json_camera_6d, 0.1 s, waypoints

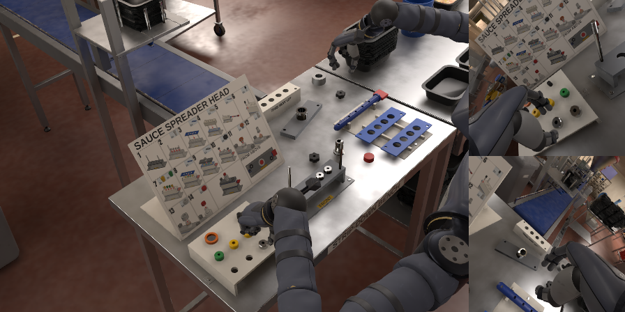R 330 -269 1547, 9 75 66, -78 -36 52, 35, tips 15 22 125, 23 72 126, 6 72 125, -10 40 66, -21 39 60. L 70 194 1256, 9 75 66, 68 44 -59, 36, tips 14 -21 124, 24 -72 126, 6 -72 125, -10 -40 66, -21 -40 59. Base. Camera 1070, -9 -75 -66
{"right": {"position": [0.330, -0.269, 1.547], "rotation": [-0.623, 0.557, -0.549, -0.777, -0.361, 0.515], "gripper": 0.035, "thumb": [0.015, 0.022, 0.125], "index": [0.023, 0.072, 0.126], "middle": [0.006, 0.072, 0.125], "ring": [-0.010, 0.040, 0.066], "little": [-0.021, 0.039, 0.060]}, "left": {"position": [0.070, 0.194, 1.256], "rotation": [0.725, -0.501, 0.472, 0.683, 0.436, -0.586], "gripper": 0.036, "thumb": [0.014, -0.021, 0.124], "index": [0.024, -0.072, 0.126], "middle": [0.006, -0.072, 0.125], "ring": [-0.010, -0.040, 0.066], "little": [-0.021, -0.040, 0.059]}, "base": [0.000, 0.000, 0.000]}

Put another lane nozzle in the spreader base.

{"right": {"position": [0.329, -0.269, 1.547], "rotation": [-0.615, 0.564, -0.551, -0.784, -0.365, 0.502], "gripper": 0.036, "thumb": [0.015, 0.022, 0.125], "index": [0.023, 0.073, 0.126], "middle": [0.006, 0.072, 0.125], "ring": [-0.010, 0.040, 0.065], "little": [-0.021, 0.039, 0.060]}, "left": {"position": [0.070, 0.195, 1.257], "rotation": [0.726, -0.501, 0.471, 0.682, 0.438, -0.585], "gripper": 0.035, "thumb": [0.015, -0.021, 0.124], "index": [0.024, -0.072, 0.126], "middle": [0.006, -0.072, 0.125], "ring": [-0.010, -0.040, 0.066], "little": [-0.021, -0.040, 0.059]}, "base": [0.000, 0.000, 0.000]}
